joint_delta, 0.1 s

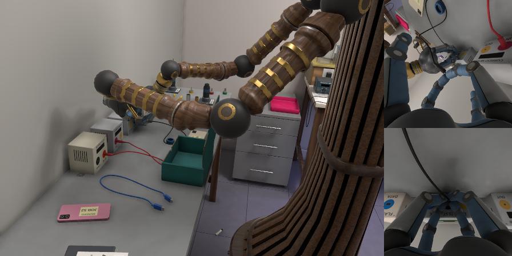R joints 34 37 -78 91 15 -79 4, 770 -77 846, 48 -1 -88, 63 70 34, 6, tips 0 -12 178, 13 -2 178, 3 14 176, -12 -3 177. L joints 42 46 -65 77 93 -78 -73, 745 81 976, -2 -82 -57, 2 57 -82, 0, tips 0 7 163, 116 0 177, 0 -8 163, -116 0 177. Torso joints 442. Base. Camera 335 1279 1465, 13 -90 -42, -98 -17 5

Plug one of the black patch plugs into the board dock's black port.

R495501504496501497503494t500529479i458502465m496464471r539503467 L501500500501500500501500t500487487i500500499m499517485r500500500 B500500500
